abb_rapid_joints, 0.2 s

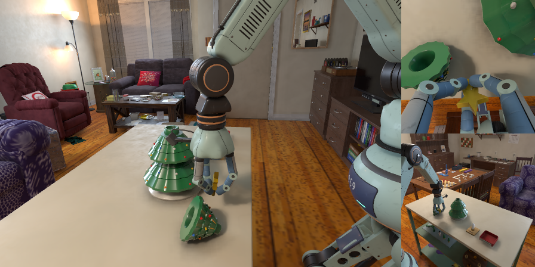R joints -19 29 105 -5 38 148, 440 163 871, 0 0 -100, -57 -82 0, 9, tips 0 -9 143, 12 4 144, -14 6 145. Torso joints 257. Base. Camera 385 638 1176, 15 -93 -34, -99 -15 -3
MoveAbsJ [-19.5,29.2,105.1,-4.9,37.5,147.6], vmax, fine, tool0;
g_MoveTo 8.6;
Set_thumb [0.0,-9.0,143.4];
Set_index [11.8,3.7,144.1];
Set_middle [-14.3,6.0,145.2];
Set_torso [256.5];
Set_base [0.0,0.0,0.0];

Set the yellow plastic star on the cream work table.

MoveAbsJ [-19.5,29.1,105.1,-4.9,37.7,147.6], vmax, fine, tool0;
g_MoveTo 7.7;
Set_thumb [0.0,-10.6,143.4];
Set_index [12.3,4.2,144.1];
Set_middle [-14.9,6.5,145.3];
